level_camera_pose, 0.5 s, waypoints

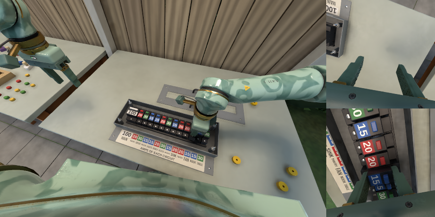R 131 419 183, 1 100 -1, 31 0 95, 43. L -353 279 306, 0 100 -1, -97 0 22, 66. Base. Head 9 56. Camera 490, 0 83 55, 100 0 0
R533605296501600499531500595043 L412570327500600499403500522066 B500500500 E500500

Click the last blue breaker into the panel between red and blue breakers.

R533611296501600499531500595031 E499500
